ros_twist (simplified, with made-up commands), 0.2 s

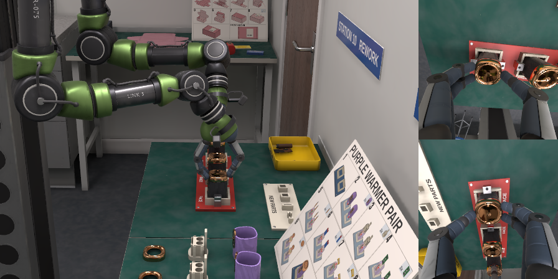R 433 -104 85, 0 0 -100, -100 -1 0, 42, tips 0 -30 145, 12 30 146, -12 30 146. L 430 115 85, 1 0 -100, 2 -100 0, 42, tips 0 30 145, 12 -30 146, -12 -29 146. Base. Camera 410 -1377 706, 0 92 -39, 100 1 1

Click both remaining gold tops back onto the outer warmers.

right_twist: {linear: {x: 0.000, y: 0.000, z: -0.023}, angular: {x: 0.00, y: 0.00, z: 0.00}}
right_gripper: {position: 0.026}
right_thumb: {thumb_x: 0.000, thumb_y: 0.031, thumb_z: -0.023}
right_index: {index_x: 0.000, index_y: -0.025, index_z: -0.013}
right_middle: {middle_x: 0.000, middle_y: -0.025, middle_z: -0.015}
left_twist: {linear: {x: -0.001, y: -0.001, z: -0.026}, angular: {x: 0.00, y: 0.00, z: 0.00}}
left_gripper: {position: 0.026}
left_thumb: {thumb_x: 0.000, thumb_y: -0.030, thumb_z: -0.020}
left_index: {index_x: 0.000, index_y: 0.025, index_z: -0.013}
left_middle: {middle_x: 0.000, middle_y: 0.025, middle_z: -0.015}
cmd_vel: {linear: {x: 0.000, y: 0.000}, angular: {z: 0.00}}
